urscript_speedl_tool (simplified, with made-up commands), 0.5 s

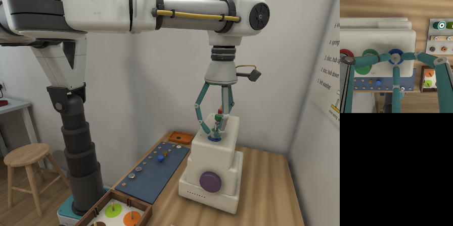R 134 243 476, 0 100 0, -81 0 -59, 25, tips 0 -19 199, 16 9 200, -16 9 199. Base. Camera 500, 0 36 93, 100 -1 0

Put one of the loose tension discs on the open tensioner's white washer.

speedl(in_tool([-0.033, 0.018, -0.095, 0.00, 0.00, 0.01]), a=5)
rq_move(219)
set_thumb([0.000, 0.000, 0.000])
set_index([0.000, 0.000, 0.000])
set_middle([0.000, 0.000, 0.000])
set_base([0.000, 0.000, 0.000])
